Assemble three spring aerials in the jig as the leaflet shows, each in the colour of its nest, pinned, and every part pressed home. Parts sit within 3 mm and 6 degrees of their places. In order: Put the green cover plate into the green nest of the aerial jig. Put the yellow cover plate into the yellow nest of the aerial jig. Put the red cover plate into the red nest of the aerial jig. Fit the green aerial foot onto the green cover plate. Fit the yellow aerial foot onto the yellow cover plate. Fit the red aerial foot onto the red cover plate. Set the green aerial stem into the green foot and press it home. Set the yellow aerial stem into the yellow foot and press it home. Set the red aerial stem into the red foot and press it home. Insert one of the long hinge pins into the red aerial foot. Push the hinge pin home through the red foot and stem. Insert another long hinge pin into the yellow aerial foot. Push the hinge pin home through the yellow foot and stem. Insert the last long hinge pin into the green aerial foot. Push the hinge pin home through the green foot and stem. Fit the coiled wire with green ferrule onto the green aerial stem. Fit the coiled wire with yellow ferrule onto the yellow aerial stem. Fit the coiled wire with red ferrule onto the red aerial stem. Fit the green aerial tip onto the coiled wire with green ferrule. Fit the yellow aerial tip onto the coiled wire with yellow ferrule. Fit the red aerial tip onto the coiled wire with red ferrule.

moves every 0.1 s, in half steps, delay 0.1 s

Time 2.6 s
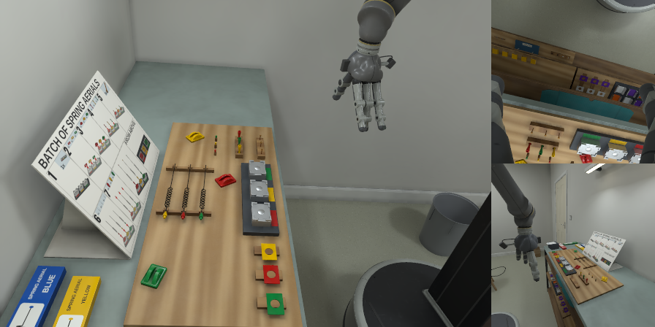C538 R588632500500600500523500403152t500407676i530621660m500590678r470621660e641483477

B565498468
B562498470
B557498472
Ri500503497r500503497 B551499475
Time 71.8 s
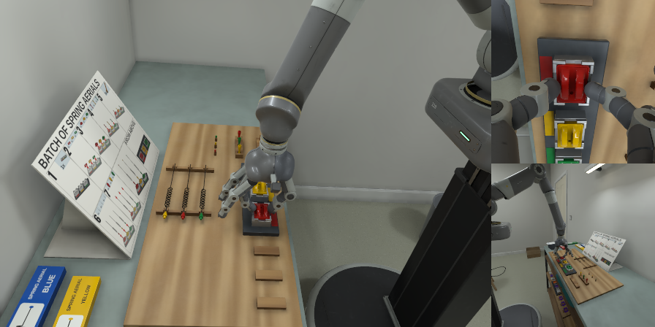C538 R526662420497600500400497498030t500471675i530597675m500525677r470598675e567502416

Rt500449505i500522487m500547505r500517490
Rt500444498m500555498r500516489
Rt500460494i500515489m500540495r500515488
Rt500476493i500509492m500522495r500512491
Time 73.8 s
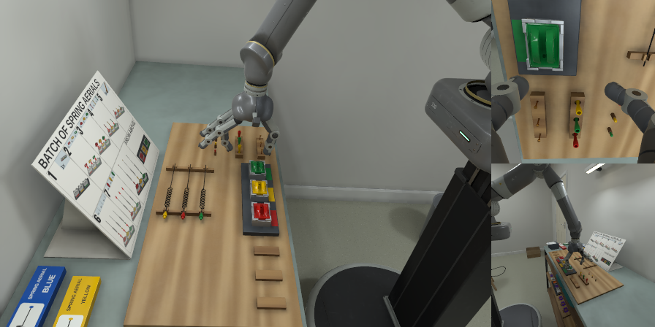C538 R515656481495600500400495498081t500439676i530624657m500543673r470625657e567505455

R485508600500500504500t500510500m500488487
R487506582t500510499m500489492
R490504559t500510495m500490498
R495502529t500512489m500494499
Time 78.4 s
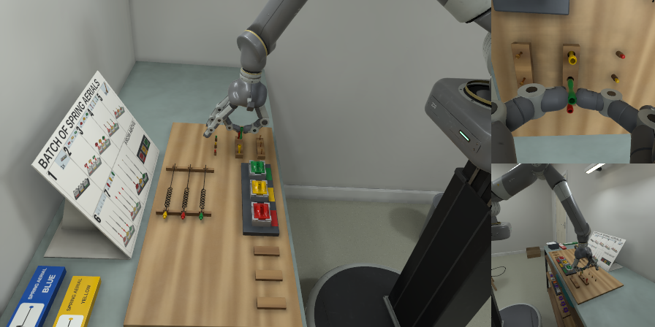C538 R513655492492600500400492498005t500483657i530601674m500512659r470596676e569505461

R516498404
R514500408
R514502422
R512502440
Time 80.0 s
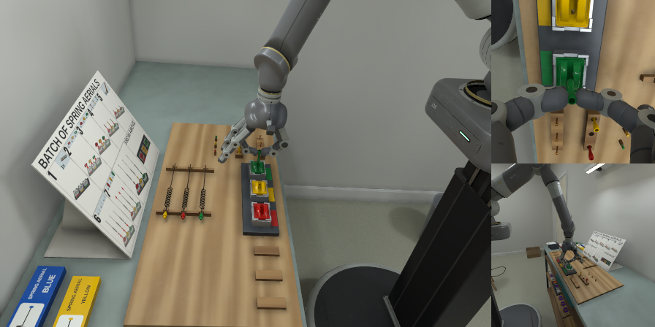C538 R525657465495600499400495498005t500483657i530601674m500512659r470595677e569500448

R500514500
hold
hold
R500502500t500503499m500496498
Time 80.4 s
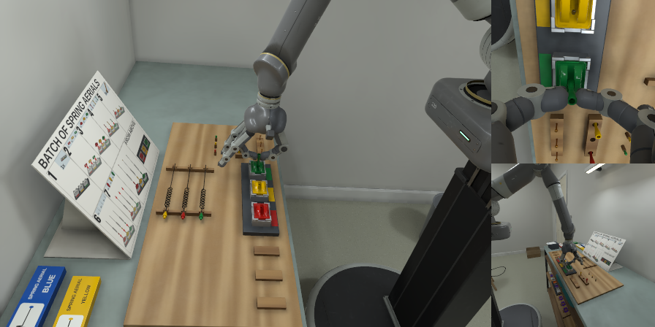C538 R525659465495600499400495498005t500483657i530601674m500512659r470595677e568501449

R500504500t500500499m500499500
Rt500498500m500501500
R500502500t500497500m500502500
Rt500496501m500503500
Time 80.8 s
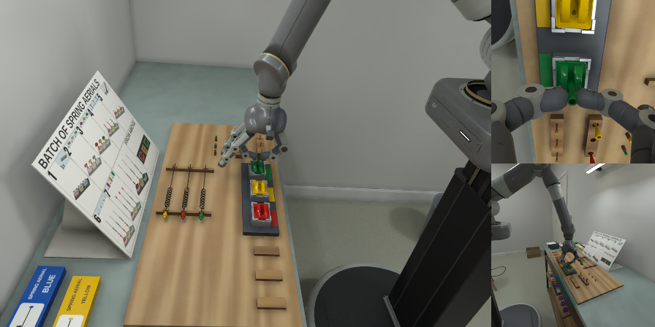C538 R525659465495600499400495498008t500482657i530601674m500513659r470595677e568501449

R500498500t500497500m500503500
R500488500i500504497m500504500r500505497
R500478500t500500501i500513492r500517491
R500470500502500496500i500518488r500520489
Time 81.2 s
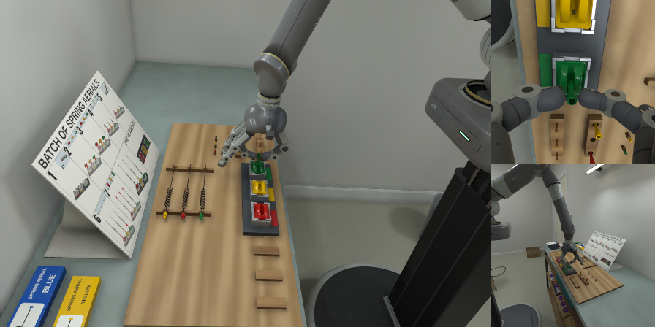C538 R525658465495600499400495498014t500479657i530603673m500517659r470597675e569500448

R498468500503500490500r500519488
R498480500i500508494r500512491
Ri500506495m500501501
Ri500505496r500505496
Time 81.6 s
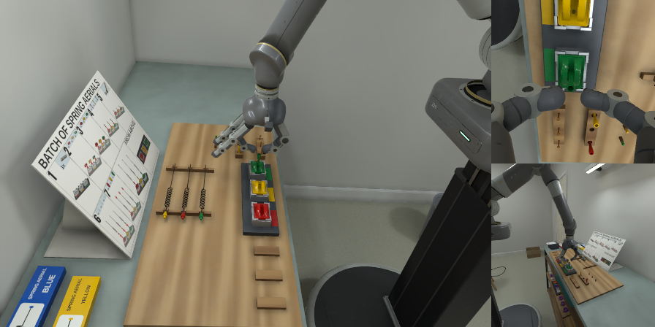C538 R525653465500600500400500498015t500479658i530619662m500518660r470617663e570498444

R500500500i500505496r500505496
Rt500505500m500496500r500506494
R500502500m500495500
R500504502t500505500m500495500
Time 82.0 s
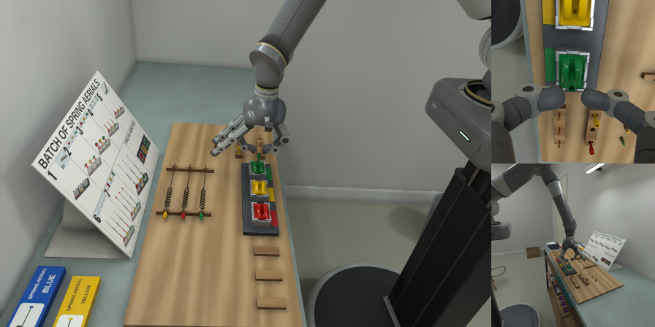C538 R525653465500600500400500498012t500481658i530623658m500517660r470621660e570498444

R500506500t500504500i500501499m500495500
R500506498t500504500m500495500
R500506500t500504500m500495500
R500508500t500504500m500495500
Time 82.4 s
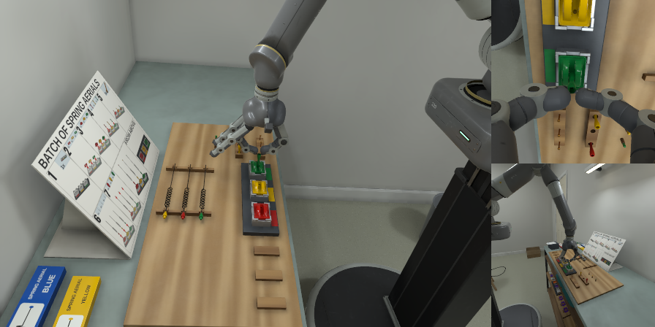C538 R525654465500600500400500498001t500486658i530624657m500511660r470619662e569499444

R500512500t500504500
R500516500t500503498i500498501m500494497r500504496
R500522500t500507495i500494505m500486491r500501499
R500526500t500511493i500493506m500479487r500497502
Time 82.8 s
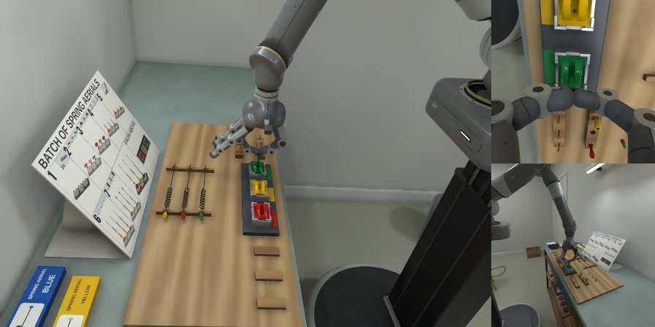C538 R525655466499600500400499498000t500490656i530623658m500508658r470619662e568500445

Rt500512494i500492506m500479488r500495504
Ri500492506r500495504
R502520498500500498500i500492506m500480489r500497502
Ri500492505r500498502
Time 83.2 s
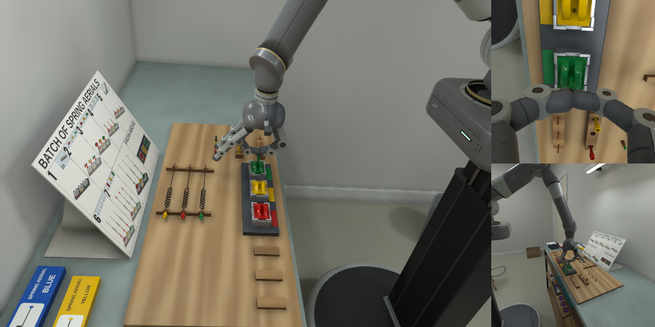C538 R525656466499600500400499498000t500490654i530614665m500507657r470611668e568500445

R502518498t500511495i500493504m500481489
R502508498t500506498i500500499m500488494r500503498
R502492500t500495502i500511492m500503500r500505496
R497472506t500488504i500517488m500513503r500514489
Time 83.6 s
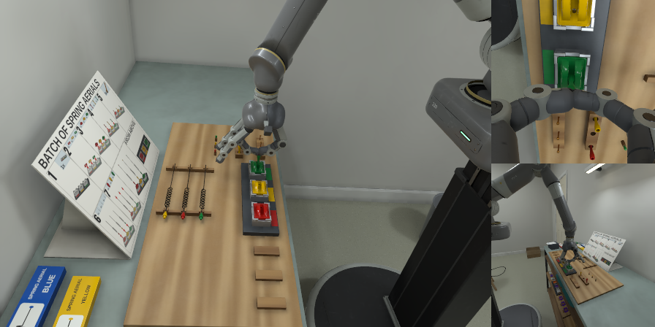C538 R525656465500600500400500498000t500490655i530608669m500507657r470610669e568500444

R490460519500500502500t500488503m500514503
R477482547500500504500m500511502r500511491
R464516574501500506500i500503498
R457532585499500506500r500503497
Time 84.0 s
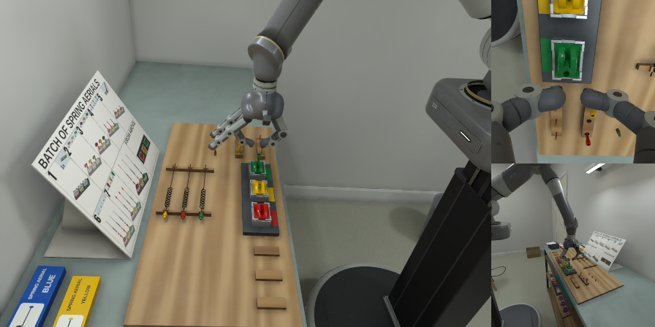C538 R521651473498600501400498498018t500478658i530624658m500520660r470623659e569500450

R458530581499500506500
R469522564501500506500
R479516545501500506500i500501499r500503497
R488508523
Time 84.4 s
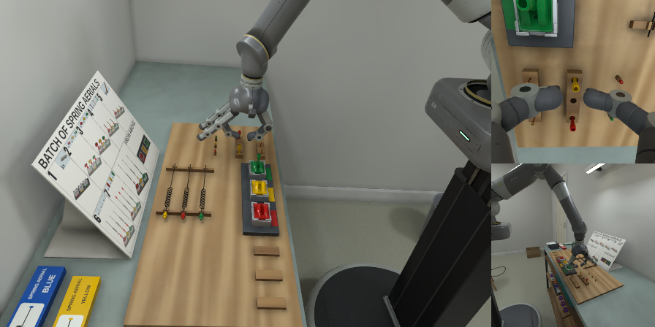C538 R513657488494600500400494498021t500477658i530623658m500521660r470622660e566508460

Ri500502498
R500500498
hold
hold
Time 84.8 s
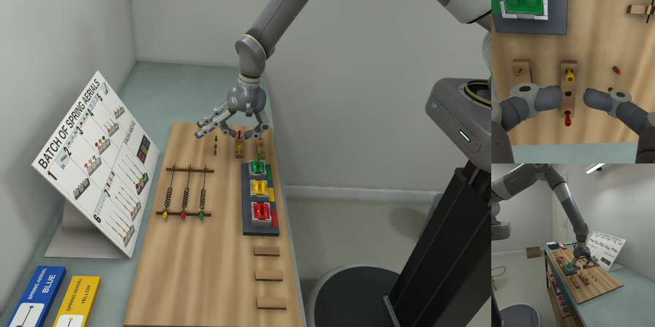C538 R512658490493600500400493498021t500477658i530623659m500521660r470622659e567508461

hold
R500514500
R500530500
R500540500
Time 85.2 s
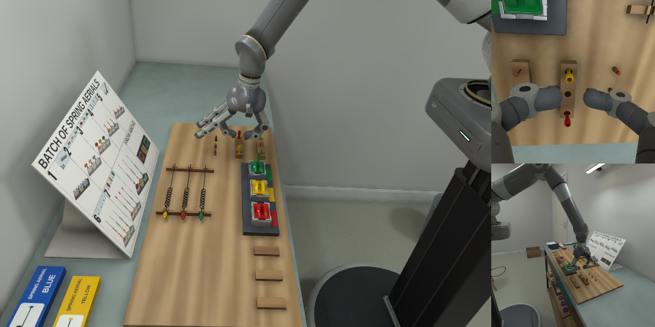C538 R512660490493600500400493498021t500477658i530623659m500521660r470622659e565511462

R500540502i500503497
R502534500
R502524500
R500512500
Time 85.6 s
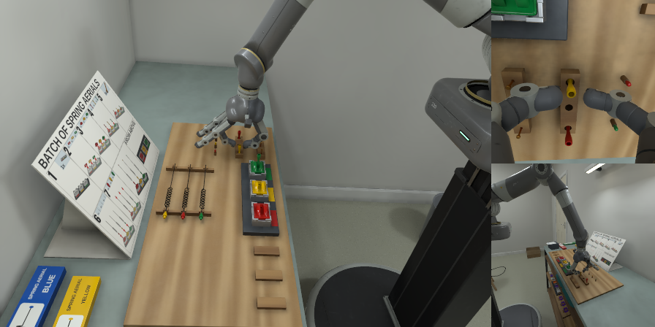C538 R512668490493600500400493498021t500477658i530623659m500521660r470622659e563516463

hold
hold
R500500500
Rt500504500i500502498m500496500r500503497
Rt500505500m500495500
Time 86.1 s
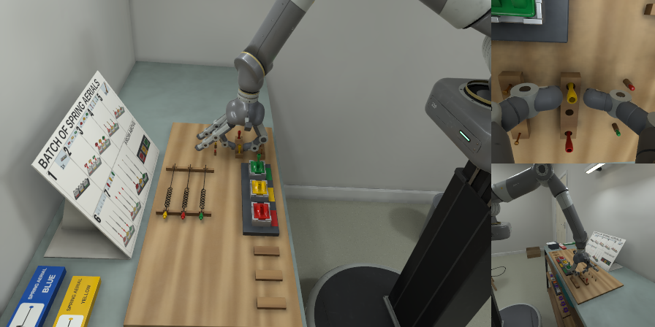C538 R512669490493600500400493498020t500477658i530622659m500520660r470622659e563516463

Rt500505500
Rt500504500m500495500r500503497
Rt500503500m500495500
Rt500503500m500495500
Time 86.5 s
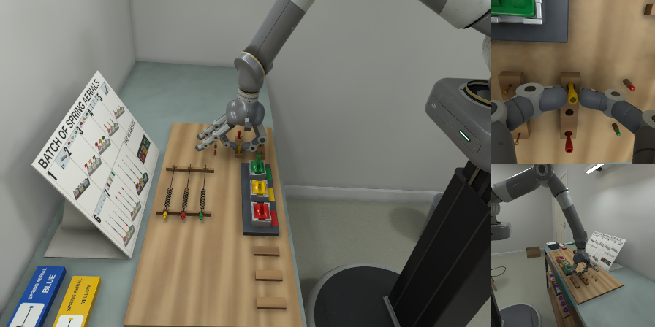C538 R512669490493600500400493498009t500482658i530621660m500514660r470621660e563516463

Rt500499500m500499500
Rt500501498i500502498m500497498r500503498
Rt500503497i500499501m500494496r500499501
Rt500505496i500494504m500491495r500494505
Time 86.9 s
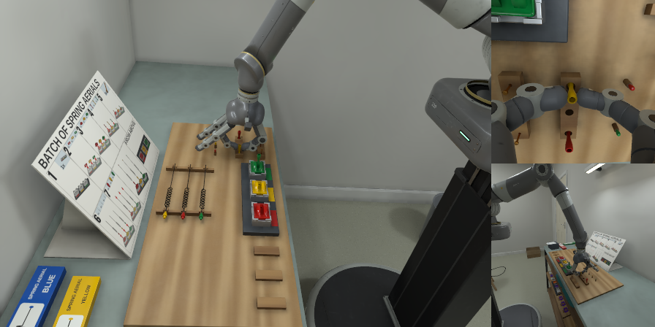C538 R512669490493600500400493498007t500482658i530620661m500513659r470622659e563516463

Rt500505497i500492506m500492496r500492506
Rt500506498i500492506r500491507
Ri500492505r500492505
Ri500492505m500492496r500492505
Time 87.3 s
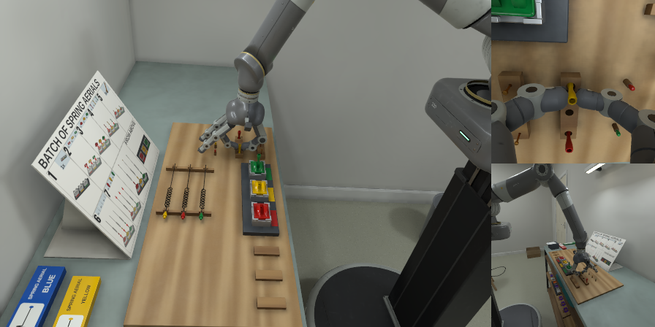C538 R512669490493600500400493498005t500484657i530611668m500512659r470612667e563517463

Ri500492505r500492505
R500498500i500492505r500492505
R500488500i500492504r500492504
R500474500
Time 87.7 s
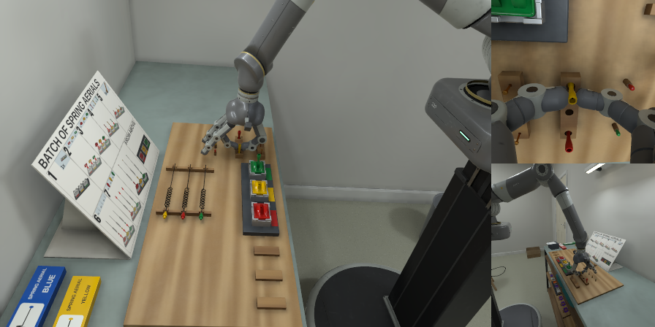C538 R512668490493600500400493498005t500484657i530601674m500512659r470602673e563516463

R500454500r500496502
R502440496i500496502r500495502
R505436469
R507442437
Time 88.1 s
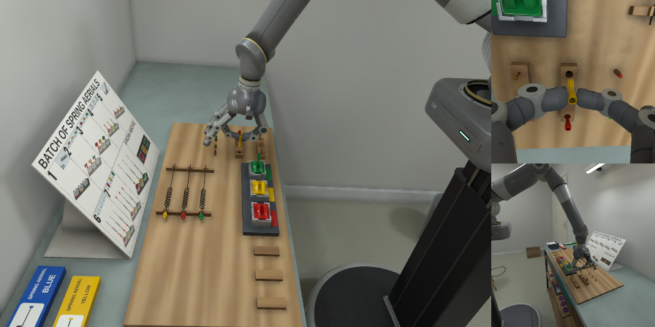C538 R512656488493600500400493498005t500484657i530596676m500512659r470596676e567506459

R511462410
R513484398
R513496396
R513500394
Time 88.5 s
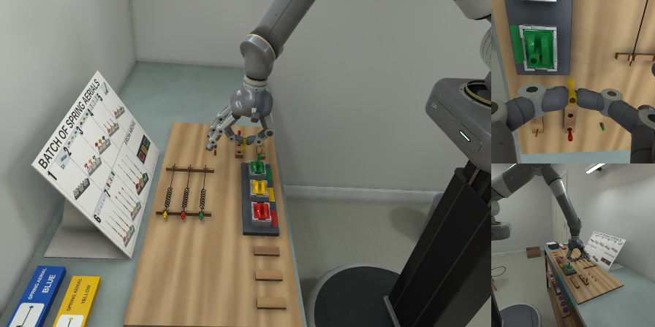C538 R515651467493600500400493498005t500484657i530595676m500512659r470595676e570499446

R513506398
R512514404
R510514423
R506512445
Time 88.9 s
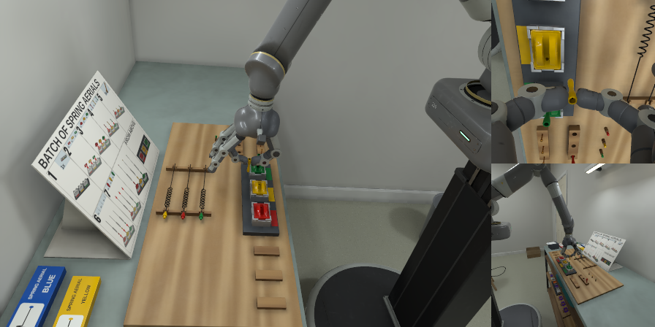C538 R518653446493600500400493498005t500484657i530595676m500512659r470595676e569497434

R503508474
R501502492
hold
hold
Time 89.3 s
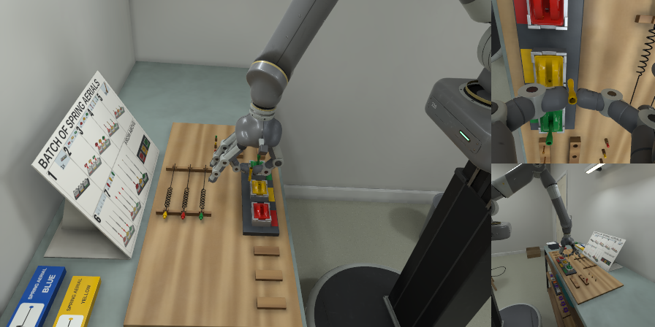C538 R519654443493600500400493498005t500484657i530595676m500512659r470595676e569498431

R514502500
R528502501502500500500
R532502503
R526504501
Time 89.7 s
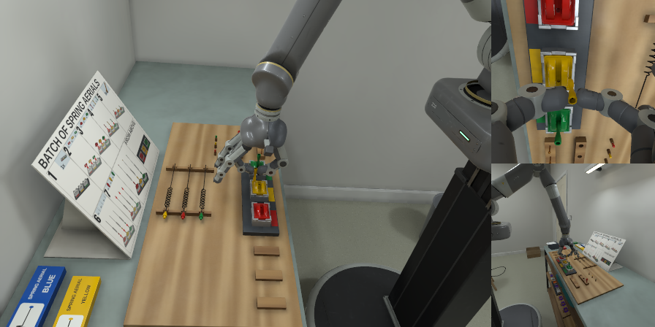C538 R523654443493600501400493498005t500484657i530595676m500512659r470595676e570496432

R516510500
R506514499
R504520500
R502522500
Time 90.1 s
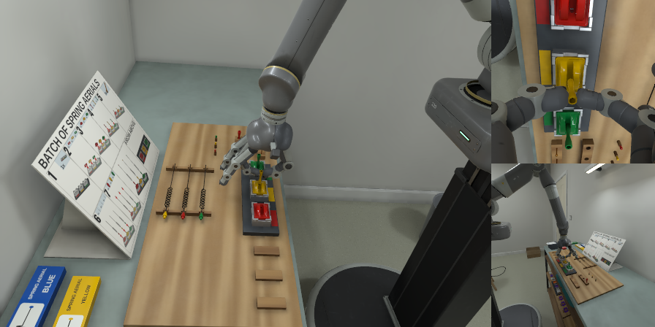C538 R526657443493600501400493498005t500484657i530595677m500512659r470595676e569498433

R500514500
hold
hold
hold
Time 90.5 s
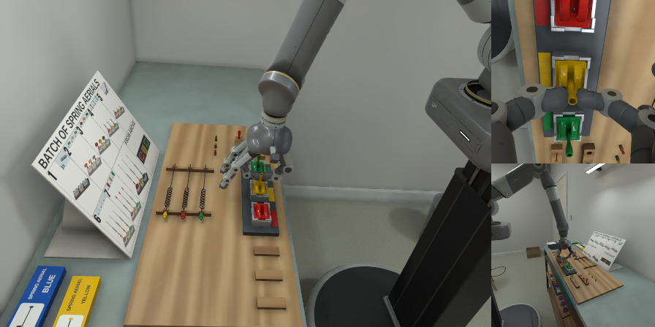C538 R526659443493600501400493498005t500484657i530595677m500512659r470595676e568499433

R500502500t500504498m500494497
R500504500t500501499m500498499
Rt500499500m500501500
Rt500498500m500502500
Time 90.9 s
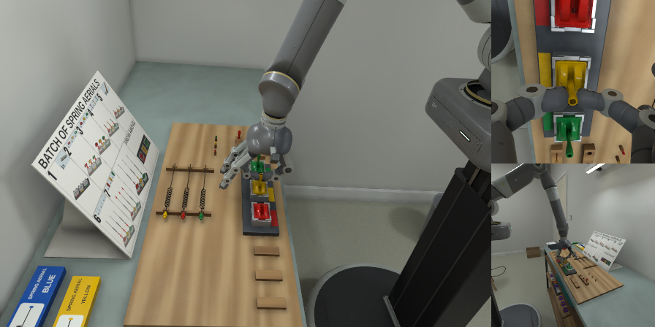C538 R526659443493600501400493498006t500483657i530595677m500513659r470595676e568499433

Rt500496500m500503500
R498498500
R500488500i500502499m500503500r500502499
R500476500t500499501i500515491r500515492
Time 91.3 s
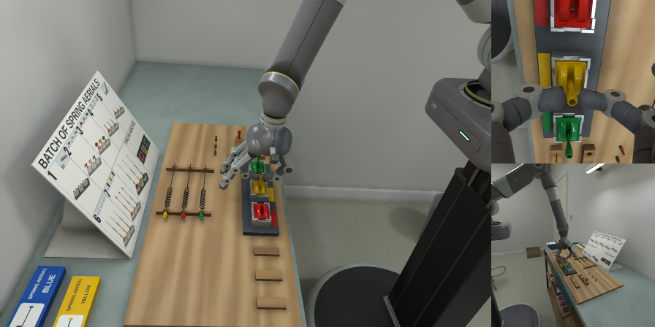C538 R526659443493600501400493498013t500480657i530595676m500516659r470595676e568499433

R500470500499500492500i500517491m500502501r500517491e512486481
R500470500499500486500i500516490r500516490e505494473
R496482500499500488500i500515489r500515489
R498494500i500513490m500501500r500513490
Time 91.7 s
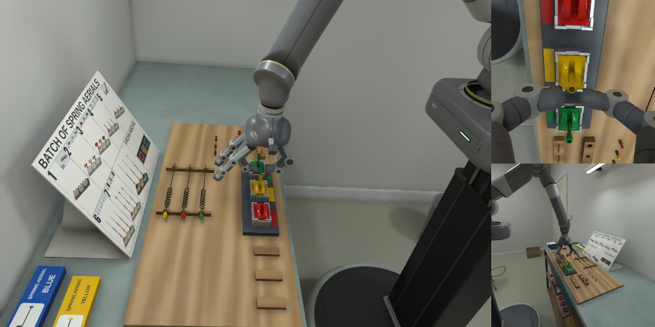C538 R525653443500600500400500498015t500479658i530614665m500518660r470614665e570496429

Ri500510492r500509493
Ri500505496r500505496
Rt500505500i500501499m500496500r500503498
R500502500m500495500
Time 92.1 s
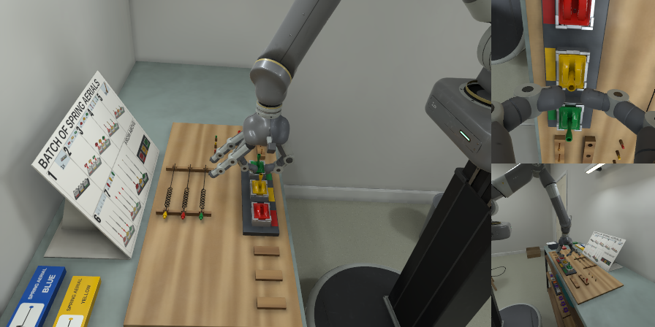C538 R526653443500600500400500498014t500480658i530622660m500518660r470624657e570497429

R500504500t500505500
R500506500t500504500m500495500
R500506500t500504500m500495500
R500506500m500495500
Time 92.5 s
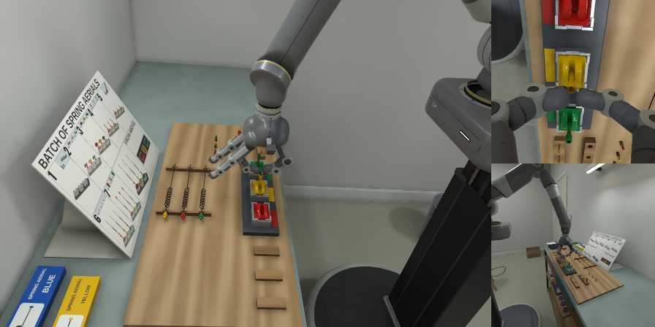C538 R525654443500600500400500498003t500485658i530623659m500512660r470625657e569497429

R500508500t500504500m500495500
R502512500t500504500
R502516500t500504500
R500522500t500501499m500496498r500499501
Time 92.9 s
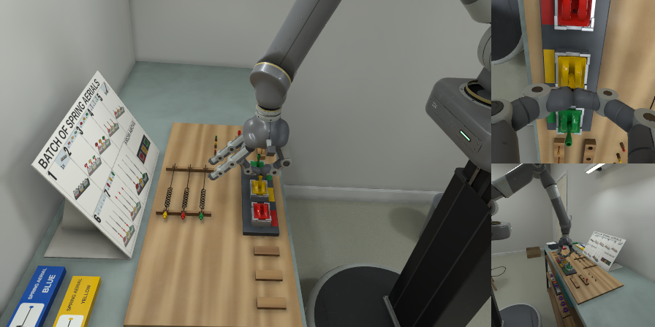C538 R526655443500600500400500498000t500489657i530623659m500508659r470625657e569498429

R500526500t500505496i500498501m500488493r500496503
Rt500510494i500495504m500480488r500492506
R502522500t500512494i500492506m500479488r500492506
R502520500t500512495i500493505m500480489r500492506
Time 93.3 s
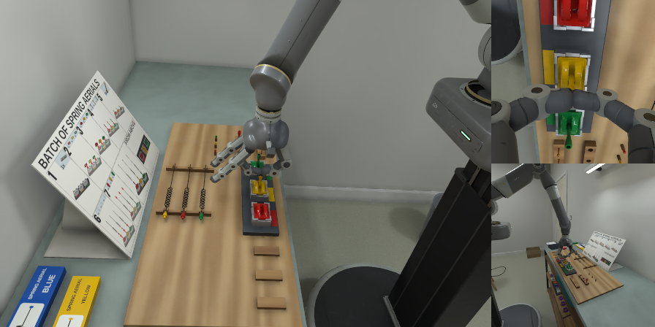C538 R526656443500600500400500498000t500489654i530614666m500507657r470618662e568499430

Ri500496503r500492506
R500518500t500511496i500502499
R500508500t500506498i500505496m500488494r500499500
R500494502t500496501i500505496m500502500r500509494
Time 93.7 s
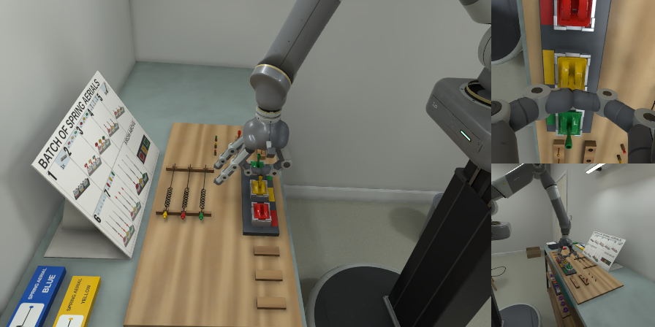C538 R525656443500600500400500498000t500489655i530610669m500507657r470611668e568499430

R499474510500500500500t500488504i500510492m500513503r500513490
R497456526t500488503i500512491m500514503r500511491
R490472561500500502500i500511491
R482500592500500502500r500503497
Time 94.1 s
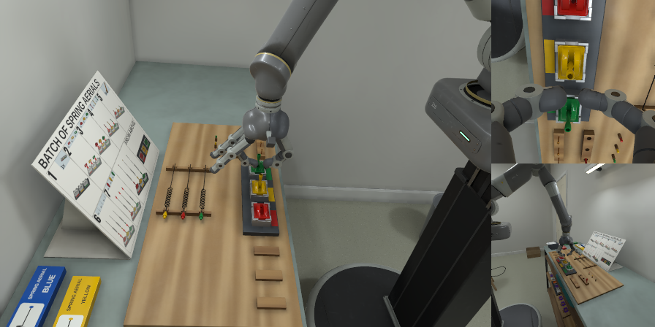C538 R524650450499600500400499498017t500478658i530622660m500519660r470620661e571495433

R477516609498500502500r500503497
R479516609498500504500m500501500r500503497
R481514609r500503497
R479514609500500504500r500503497
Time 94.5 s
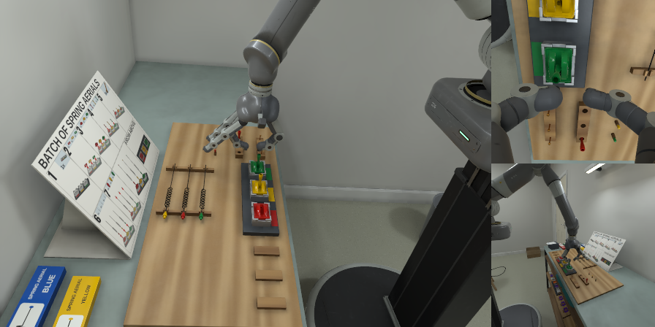C538 R519653473498600500400497498021t500476658i530624657m500521660r470618663e568501449

R477514607500500504500r500503497
R479514607502500504500
R481514605500500504500
R483514600500500504500
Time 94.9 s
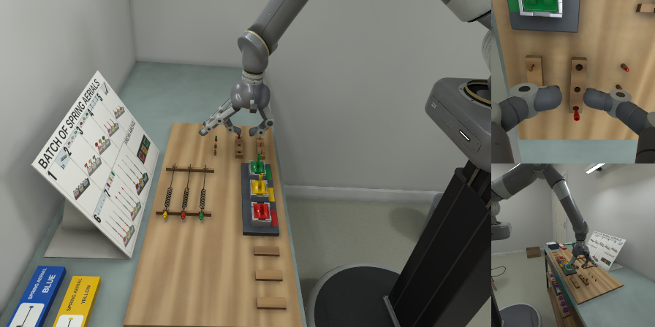C538 R514656497495600500400495498021t500476658i530625657m500521660r470616665e568508464

R485510584500500504500r500506495
R488506558
R493502527
R499502506502502502500r500505496
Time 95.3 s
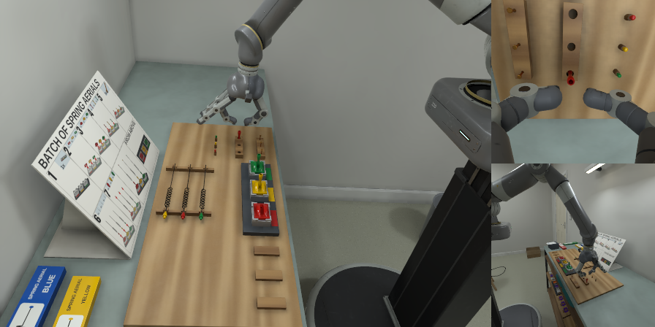C538 R512658510494600499400494497021t500476658i530625657m500521660r470618663e568514472

Rr500505496
Rr500505496
R500502500r500504496
R500514500
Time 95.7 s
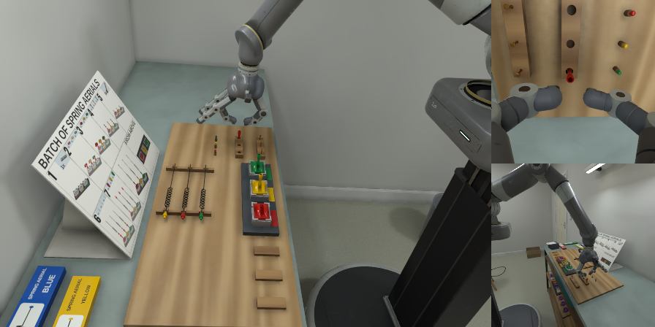C538 R512658510493600500400493498021t500476658i530625657m500521660r470623659e568514472

R500528498500498500500
R500538498
R500540500
R500534500
